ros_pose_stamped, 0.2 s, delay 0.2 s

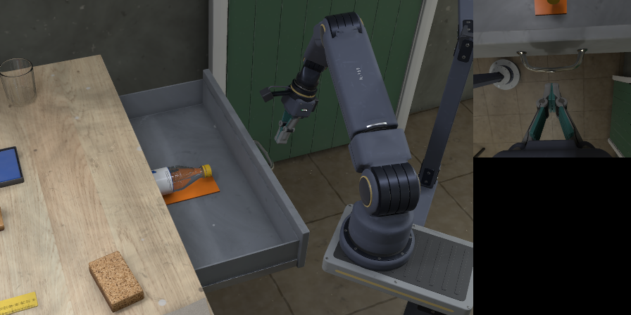R 426 -392 822, 22 23 -95, 71 -71 -1, 0. Camera 42 860 1931, 28 -69 -67, -92 -40 3
pose: {position: {x: 0.4258, y: -0.3919, z: 0.8224}, orientation: {x: -0.912, y: -0.378, z: -0.146, w: 0.066}}
gripper: {position: 0.0000}

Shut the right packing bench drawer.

pose: {position: {x: 0.4252, y: -0.3938, z: 0.7775}, orientation: {x: -0.912, y: -0.378, z: -0.145, w: 0.063}}
